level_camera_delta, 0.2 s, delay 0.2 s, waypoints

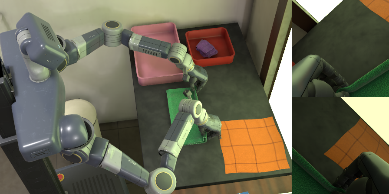R 181 1401 926, -14 99 -1, 96 14 25, 2, tips 15 32 124, 20 49 125, 4 50 125, -13 48 122, -28 88 110. L 155 1399 1158, -14 99 -1, -99 -14 -8, 1, tips 16 -36 125, 23 -52 126, 3 -52 125, -13 -49 122, -29 -50 110. Base. Camera 1429, -4 78 62, 100 5 0

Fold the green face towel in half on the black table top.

R502496500500500499570t500470499i500539501m500538501r499537501l500503499 L500496500500500499570t499535499i498463499m500466501r500465501l501461500 B500500500
